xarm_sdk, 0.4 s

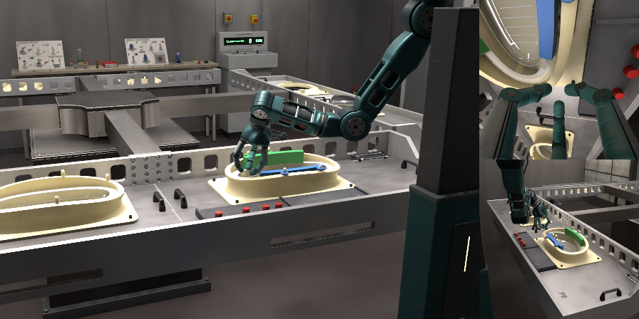R 340 410 1011, 16 19 -97, -85 52 -4, 24, tips 0 -22 152, 16 9 151, -17 10 151. Base. Camera -1135 1013 1523, 89 -35 -29, -36 -93 0
arm.set_servo_cartesian([339.8, 410.0, 1011.4, -177.5, 14.4, -120.9])
arm.set_gripper_position(138)
arm.move_thumb(0.0, -21.9, 151.7)
arm.move_index(16.2, 9.4, 151.2)
arm.move_middle(-17.4, 10.1, 151.1)
base.move(0.0, 0.0, 0.0)

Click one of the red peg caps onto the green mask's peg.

arm.set_servo_cartesian([238.4, 458.9, 984.7, -178.4, 4.4, -104.7])
arm.set_gripper_position(176)
arm.move_thumb(0.0, -23.9, 152.3)
arm.move_index(20.4, 12.1, 153.1)
arm.move_middle(-20.3, 11.6, 152.6)
base.move(0.1, 0.0, 0.0)
